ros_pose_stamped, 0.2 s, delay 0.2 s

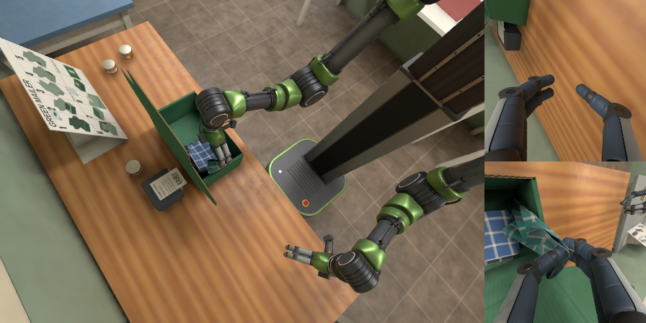R 599 -238 204, 6 59 -80, -2 81 59, 0, tips 0 -6 147, 12 5 148, -12 6 148. L 579 149 132, 38 -55 -74, -43 61 -67, 33, tips 0 25 145, 12 -25 147, -12 -25 147. Base. Camera 765 -51 934, -28 -19 -94, -79 60 12
right_pose: {position: {x: 0.5994, y: -0.2377, z: 0.2041}, orientation: {x: 0.000, y: 0.950, z: 0.311, w: 0.033}}
right_gripper: {position: 0.0000}
right_thumb: {thumb_x: 0.0000, thumb_y: -0.0058, thumb_z: 0.1468}
right_index: {index_x: 0.0115, index_y: 0.0046, index_z: 0.1475}
right_middle: {middle_x: -0.0115, middle_y: 0.0058, middle_z: 0.1482}
left_pose: {position: {x: 0.5792, y: 0.1492, z: 0.1323}, orientation: {x: -0.281, y: 0.891, z: -0.341, w: 0.107}}
left_gripper: {position: 0.0328}
left_thumb: {thumb_x: 0.0000, thumb_y: 0.0253, thumb_z: 0.1455}
left_index: {index_x: 0.0115, index_y: -0.0247, index_z: 0.1468}
left_middle: {middle_x: -0.0115, middle_y: -0.0246, middle_z: 0.1467}
base: {forward: 0.0000, left: 0.0000, turn_left: 0.000}

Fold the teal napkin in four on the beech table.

right_pose: {position: {x: 0.5941, y: -0.2478, z: 0.2704}, orientation: {x: -0.005, y: 0.925, z: 0.361, w: 0.116}}
right_gripper: {position: 0.0004}
right_thumb: {thumb_x: 0.0000, thumb_y: 0.0069, thumb_z: 0.1410}
right_index: {index_x: 0.0115, index_y: -0.0052, index_z: 0.1433}
right_middle: {middle_x: -0.0115, middle_y: -0.0045, middle_z: 0.1438}
left_pose: {position: {x: 0.5792, y: 0.1490, z: 0.1322}, orientation: {x: -0.281, y: 0.891, z: -0.341, w: 0.107}}
left_gripper: {position: 0.0327}
left_thumb: {thumb_x: 0.0000, thumb_y: 0.0251, thumb_z: 0.1454}
left_index: {index_x: 0.0115, index_y: -0.0242, index_z: 0.1468}
left_middle: {middle_x: -0.0115, middle_y: -0.0241, middle_z: 0.1466}
base: {forward: -0.0001, left: 0.0000, turn_left: 0.000}
